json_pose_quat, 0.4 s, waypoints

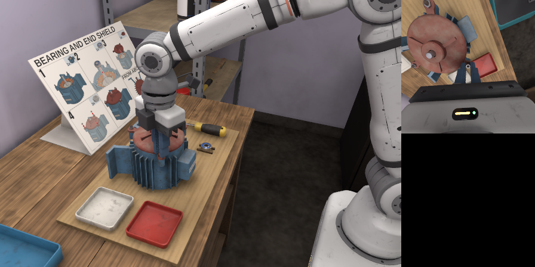R 547 150 156, -1 0 -100, -95 30 1, 10. Camera 227 622 602, 35 -74 -57, -89 -46 5
{"arm": {"position": [0.547, 0.150, 0.156], "rotation": [0.005, 0.591, -0.806, -0.002], "gripper": 0.010}}

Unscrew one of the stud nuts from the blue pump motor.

{"arm": {"rotation": [0.005, 0.893, -0.450, -0.002], "gripper": 0.000}}
